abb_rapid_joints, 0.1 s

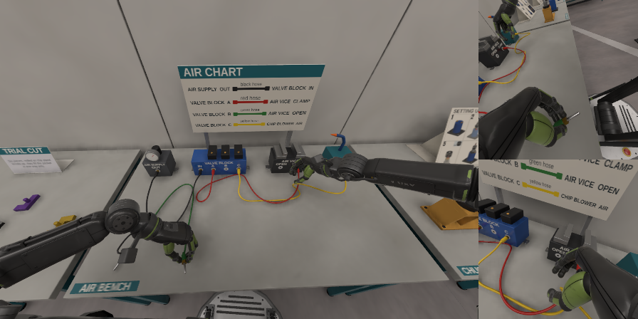R joints 98 56 -124 101 -114 20 -114, 530 -203 119, -3 42 -91, 100 8 1, 28, tips 15 25 124, 24 68 125, 7 68 125, -10 40 66, -22 39 59. L joints 10 70 -38 132 84 -58 -14, 231 180 73, -35 -6 -93, -42 90 10, 8, tips 15 -34 124, 25 -57 125, 6 -58 125, -10 -43 56, -22 -42 51. Torso joints 457. Base. Camera 104 5 629, 71 4 -70, 5 -100 0
T_ROB_R: MoveAbsJ [97.6,55.8,-124.3,101.0,-113.8,19.7,-113.8], vmax, fine, tool0;
T_ROB_R: g_MoveTo 27.5;
T_ROB_R: Set_thumb [15.3,25.3,124.1];
T_ROB_R: Set_index [23.8,67.8,125.2];
T_ROB_R: Set_middle [6.7,67.9,125.5];
T_ROB_R: Set_ring [-9.7,39.9,66.0];
T_ROB_R: Set_little [-21.7,39.4,59.5];
T_ROB_L: MoveAbsJ [10.4,69.9,-38.4,132.4,83.7,-58.3,-13.5], vmax, fine, tool0;
T_ROB_L: g_MoveTo 8.2;
T_ROB_L: Set_thumb [14.6,-34.3,124.1];
T_ROB_L: Set_index [24.6,-57.3,125.5];
T_ROB_L: Set_middle [6.1,-57.7,125.0];
T_ROB_L: Set_ring [-10.3,-42.6,56.0];
T_ROB_L: Set_little [-21.9,-41.7,51.0];
Set_torso [456.5];
Set_base [0.0,0.0,0.0];

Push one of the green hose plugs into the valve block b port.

T_ROB_R: MoveAbsJ [97.6,55.7,-124.3,101.0,-113.7,19.7,-113.8], vmax, fine, tool0;
T_ROB_R: g_MoveTo 27.4;
T_ROB_R: Set_thumb [15.2,24.9,124.2];
T_ROB_R: Set_middle [6.5,68.4,125.5];
T_ROB_R: Set_ring [-9.7,39.9,65.8];
T_ROB_R: Set_little [-21.5,39.5,59.5];
T_ROB_L: MoveAbsJ [13.4,59.5,-42.0,136.6,67.0,-63.3,8.7], vmax, fine, tool0;
T_ROB_L: g_MoveTo 0.0;
T_ROB_L: Set_thumb [19.3,-62.3,112.1];
T_ROB_L: Set_index [20.6,-43.2,120.4];
T_ROB_L: Set_middle [5.4,-45.2,118.4];
T_ROB_L: Set_ring [-10.6,-43.0,56.0];
T_ROB_L: Set_little [-21.5,-41.7,50.9];
Set_base [-0.1,-0.1,0.0];
